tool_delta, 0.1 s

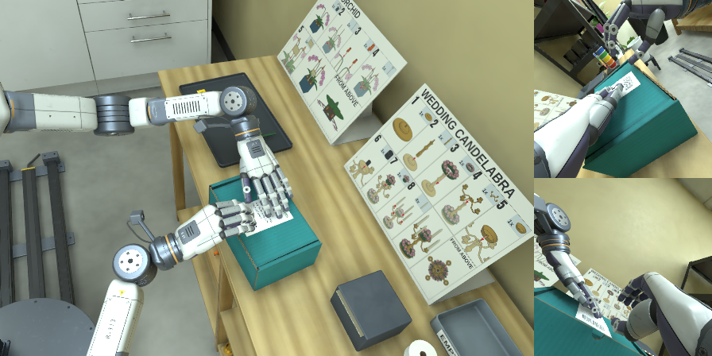R 32 758 504, 81 43 40, 39 -90 19, 30, tips 15 24 124, 21 69 125, 4 69 125, -13 70 121, -27 71 110. L 64 841 634, 12 97 -20, -43 23 87, 30, tips 55 -104 74, 26 -143 98, 5 -154 101, -18 -145 97, -40 -123 85. Base. Camera 1718, 9 77 63, 99 -11 0

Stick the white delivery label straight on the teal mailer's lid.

R461504517516502499499i500500500m500500500r500500500l500500500 L497505510494501498484t501500500i498503502m493512512r501501502l500500500 B500500500
